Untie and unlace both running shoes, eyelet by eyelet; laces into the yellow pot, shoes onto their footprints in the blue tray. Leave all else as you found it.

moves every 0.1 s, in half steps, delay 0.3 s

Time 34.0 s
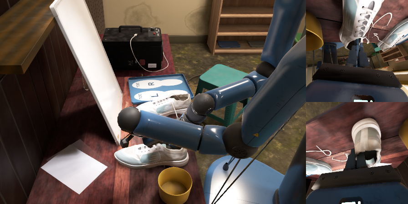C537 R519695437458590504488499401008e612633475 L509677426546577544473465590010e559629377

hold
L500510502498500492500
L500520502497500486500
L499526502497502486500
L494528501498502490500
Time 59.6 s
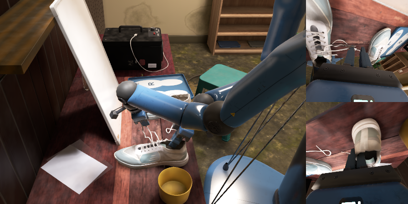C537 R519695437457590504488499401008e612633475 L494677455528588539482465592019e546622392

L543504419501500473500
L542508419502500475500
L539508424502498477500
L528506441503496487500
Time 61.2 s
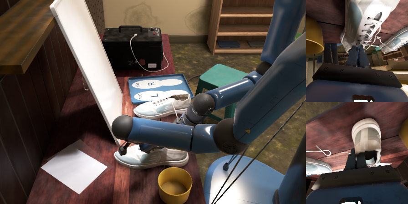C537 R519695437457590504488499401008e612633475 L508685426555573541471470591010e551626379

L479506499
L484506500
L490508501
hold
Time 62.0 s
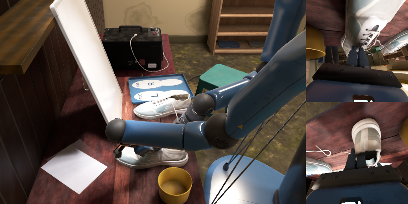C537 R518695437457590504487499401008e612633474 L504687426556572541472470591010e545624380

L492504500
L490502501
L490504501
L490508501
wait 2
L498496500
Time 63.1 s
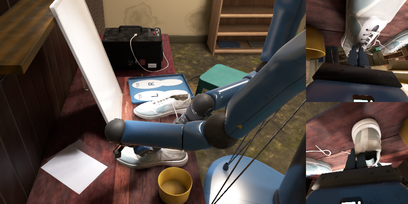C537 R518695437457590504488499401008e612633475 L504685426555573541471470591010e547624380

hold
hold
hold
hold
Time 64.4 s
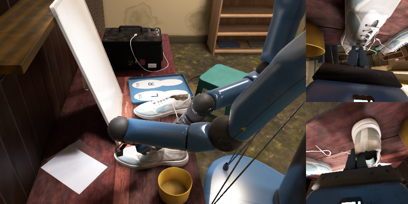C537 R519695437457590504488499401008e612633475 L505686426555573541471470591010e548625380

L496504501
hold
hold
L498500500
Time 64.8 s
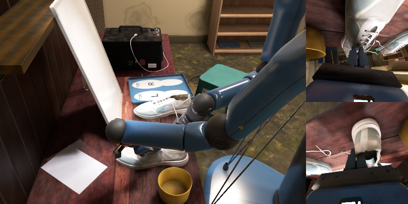C537 R519695437457590504488499401008e612633475 L504687426555573541471470591010e546624380

L496498501
L498500500
L500504500
L500504500
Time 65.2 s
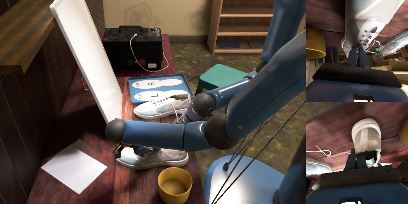C537 R519695437457590504488499401008e612633475 L503687426555573541471470591010e546624380

hold
hold
L500504500500500500490
hold
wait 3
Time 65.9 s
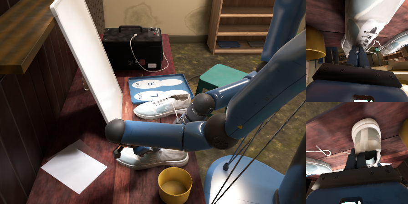C537 R519695437457590504488499401008e612633475 L503687426555573541472470591010e545624380

L501504498
L501492498
L503470497498500500500
L501454496498498509500
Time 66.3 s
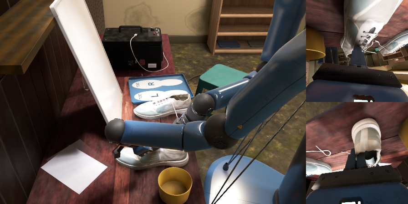C537 R519695437457590504488499401008e612633475 L503687426555573541472470591000e545624380

L496452491497494519500
L490450486497490528500
L488446485498490532500
L487442483498492533500
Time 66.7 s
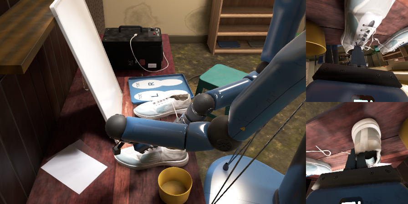C537 R519695437457590504488498401008e612633475 L503680425550576541472470591000e552627378

L485440481498494533500
L484438479496494534500
L484438479496496534500
L482436480496498534500
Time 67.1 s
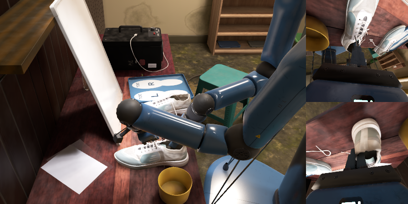C537 R519695437457590504488499401008e612633475 L501668421527587542474465590000e562630375

L482434480496498534500
L482442476493498531500
L478458470488500528500
L477496467483504515500
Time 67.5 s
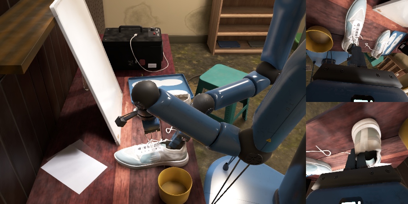C537 R519695437457590504488499401008e612633475 L497651415498592540482461590000e568631374

L478550462478508495500
L480586460479510481500
L480592460479508474500
L481588459481508474500
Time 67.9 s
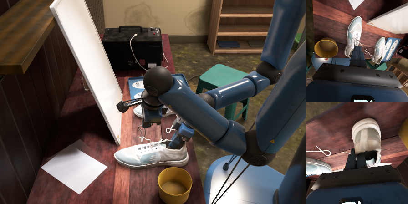C537 R519695437457590504488499401008e612633475 L493649409487594530488468594000e567631374

L482584461485508475500
L482584463489506482500
L480586462493502496500
L480588460495502505500
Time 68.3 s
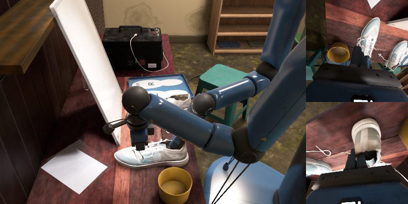C537 R519695437457590504488499401008e612633475 L488669400508598516490485598000e558629374

L482586461496502509500
L483574467496500507500
L488554476497498505500
L492532485499498504500
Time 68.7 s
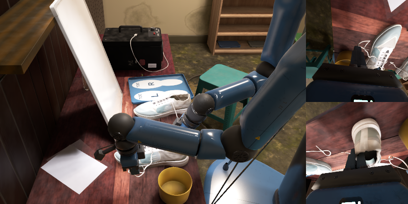C537 R519695437457590504488499401008e612633475 L483691390511599511493490599000e556629373

L497514495
hold
L500498500
hold
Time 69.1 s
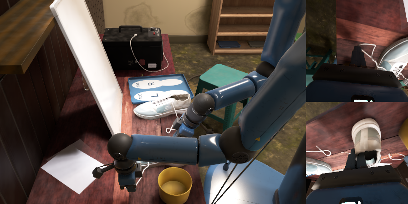C537 R519695437457590504488499401008e612633475 L482699387509599510492491599000e555628372

hold
hold
hold
hold
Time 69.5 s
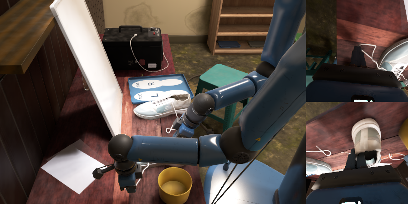C537 R519695437457590504488499401008e612633475 L482699387508599510492491599000e555628372

hold
hold
hold
hold
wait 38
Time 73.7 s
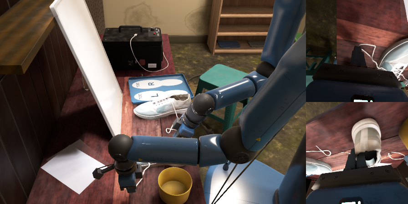C537 R519695437457590504488499401008e612633475 L482699387508599510492491599000e555628372

L500500500500500500518
L500502500
hold
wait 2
L501486504
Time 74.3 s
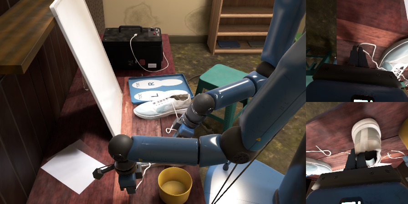C537 R519695437457590504488499401008e612633475 L482699387508599510492491599018e555628372

L503466512
L507442519
L508420525
L512418538498494499500
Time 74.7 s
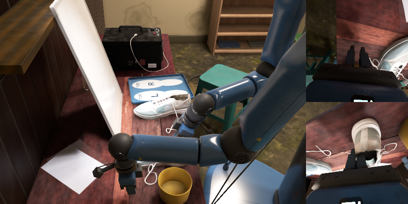C537 R519695437457590504488499401008e612633475 L482694388508599510492491599018e556629373

L518428555497484495500
L522450569496476493500
L523478577496470491500
L522494579496468491500
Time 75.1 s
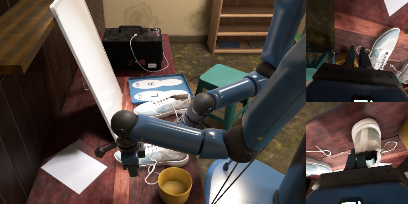C537 R519695437457590504488499401008e612633475 L485679396509599509486493599018e558629375

L522498577496466491500
L523500577496466491500
L523502577496466491500
L522500577496466493500
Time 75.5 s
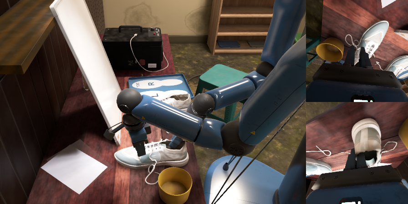C537 R519695437457590504488499401008e612633475 L490676414513599507462498593018e556628380

L522500577496466493500
L522500577498466490500
L523500577498468490500
L522518573496470493500
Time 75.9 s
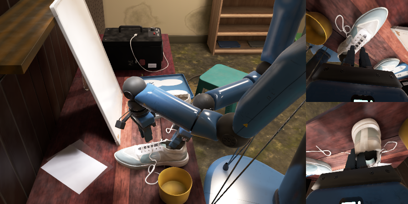C537 R519695437457590504488499401008e612633475 L495676431517598507440504580018e554626387

L525544566496472493500
L522566548499480494500
L518578522500492498500
L512572507
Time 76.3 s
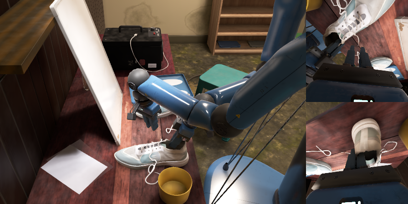C537 R519695437457590504488499401008e612633475 L501680447522597509423511563018e552624394

L509558504
L509546502
L509542502
L507538504
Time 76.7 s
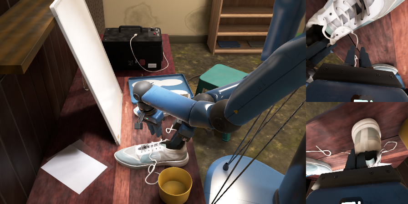C537 R519695437457590504488499401008e612633475 L504697451522597509421512560018e551623396

L507536504
L505526503
hold
L500502500
